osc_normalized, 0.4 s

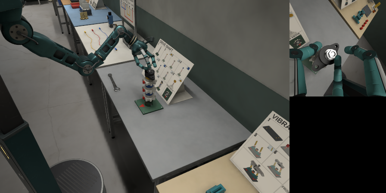R 529 -336 282, -26 -71 -65, -97 22 14, 42, tips 0 -51 153, 24 14 153, -8 5 151. Base. Camera -288 -869 839, 65 44 -62, 57 -82 1

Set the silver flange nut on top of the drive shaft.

[-0.012, 0.013, 0.021, 0.000, 0.000, 0.000, 0.49, 0.000, 0.000, 0.000, 0.000, 0.000, 0.000, 0.019, -0.013, 0.012, 0.000, 0.000, 0.000]
